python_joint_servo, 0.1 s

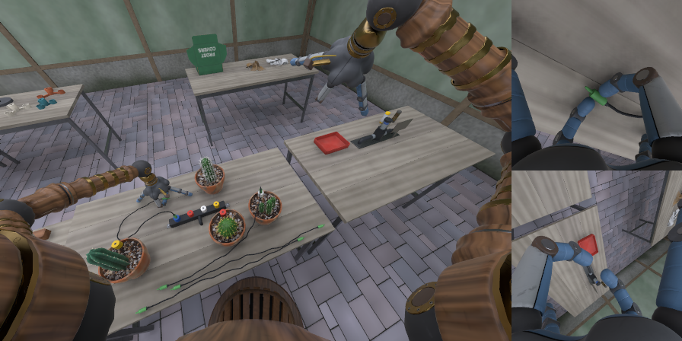R joints 52 93 -60 120 75 -99 98, 702 -221 619, 57 2 -82, 67 -58 46, 25, tips 0 -22 163, 144 0 159, 0 22 163, -144 0 159. L joints 71 75 -119 83 76 -60 30, 607 553 0, 0 0 -100, -98 -17 0, 17, tips 0 19 162, 146 0 157, 0 -18 162, -146 0 157. Torso joints 454. Base. Camera 113 4 894, 63 2 -77, 3 -100 0
right.servo_j([0.904, 1.616, -1.053, 2.088, 1.303, -1.730, 1.705])
right.gripper.move(0.025)
right.move_thumb(0.000, -0.022, 0.163)
right.move_index(0.144, 0.000, 0.159)
right.move_middle(0.000, 0.022, 0.163)
right.move_ring(-0.144, 0.000, 0.159)
left.servo_j([1.238, 1.306, -2.069, 1.448, 1.330, -1.052, 0.516])
left.gripper.move(0.017)
left.move_thumb(0.000, 0.019, 0.162)
left.move_index(0.146, 0.000, 0.157)
left.move_middle(0.000, -0.018, 0.162)
left.move_ring(-0.146, 0.000, 0.157)
torso.move(0.454)
base.move(0.000, 0.000, 0.000)

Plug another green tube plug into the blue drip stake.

right.gripper.move(0.026)
right.move_thumb(0.000, -0.023, 0.163)
right.move_index(0.147, 0.000, 0.157)
right.move_middle(0.000, 0.023, 0.163)
right.move_ring(-0.147, 0.000, 0.157)
left.servo_j([1.237, 1.305, -2.070, 1.447, 1.330, -1.051, 0.515])
left.gripper.move(0.011)
left.move_thumb(0.000, 0.015, 0.163)
left.move_middle(0.000, -0.014, 0.163)
left.move_ring(-0.147, 0.000, 0.156)
